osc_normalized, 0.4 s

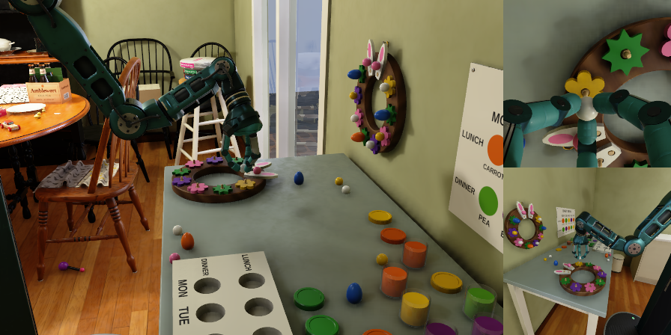R 485 -172 83, -1 0 -100, -17 99 0, 14, tips 0 -15 151, 13 7 151, -13 8 152. Base. Camera -44 -1158 521, 45 81 -37, 87 -50 -2

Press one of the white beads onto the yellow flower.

[0.016, 0.002, -0.008, 0.000, 0.000, 0.000, 0.77, 0.000, 0.000, 0.000, 0.000, 0.000, 0.000, 0.000, 0.000, 0.000, 0.000, 0.000, 0.000]
